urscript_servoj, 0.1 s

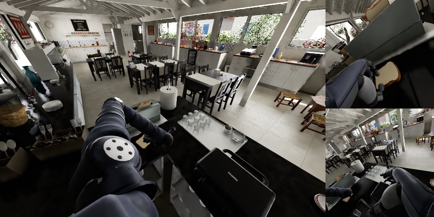R joints 55 47 -25 132 -92 70 -106, 402 -57 459, -24 79 -56, 95 30 1, 96, tips 15 -12 123, 21 106 124, 4 106 125, -13 107 122, -28 104 102. L joints 53 77 -97 114 38 -104 157, 301 526 59, -7 27 -96, 25 -93 -28, 12, tips 18 -28 107, 17 -66 108, 6 -43 74, -10 -40 66, -21 -39 60. Torso joints 936. Camera 99 73 689, 46 67 -58, 83 -56 0
servoj([0.9534, 0.8207, -0.4329, 2.3002, -1.6022, 1.2194, -1.8483]) # right
rq_move(0) # right
set_thumb([0.015, -0.012, 0.123]) # right
set_index([0.021, 0.106, 0.124]) # right
set_middle([0.004, 0.106, 0.125]) # right
set_ring([-0.013, 0.107, 0.122]) # right
set_little([-0.028, 0.104, 0.102]) # right
servoj([0.9168, 1.3425, -1.6914, 1.9835, 0.6599, -1.8100, 2.7342]) # left
rq_move(224) # left
set_thumb([0.018, -0.028, 0.107]) # left
set_index([0.017, -0.066, 0.108]) # left
set_middle([0.006, -0.043, 0.074]) # left
set_ring([-0.010, -0.040, 0.066]) # left
set_little([-0.021, -0.039, 0.060]) # left
set_torso([0.936])

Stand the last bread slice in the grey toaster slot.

servoj([0.9176, 1.3441, -1.6908, 1.9843, 0.6614, -1.8092, 2.7316]) # left
set_thumb([0.018, -0.027, 0.107]) # left
set_index([0.017, -0.067, 0.108]) # left
set_middle([0.006, -0.043, 0.075]) # left
